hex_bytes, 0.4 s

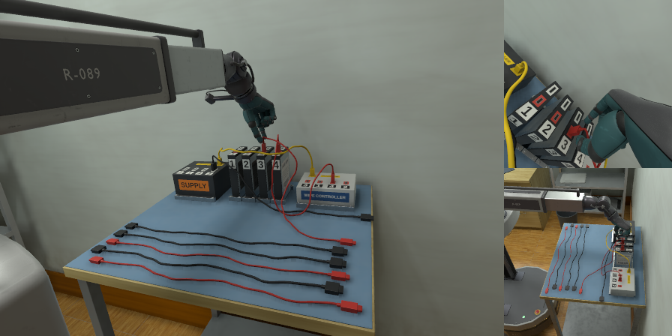R 13 192 868, 22 97 -7, 35 -1 94, 8, tips 15 27 122, 16 67 123, 7 34 81, -8 30 74, -18 31 67. Base. Camera 386, -3 31 95, 100 9 0

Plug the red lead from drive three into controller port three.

8917415C38007B1800EFB7FD8217FE8017F68007F381F83F800810824805806829800800800
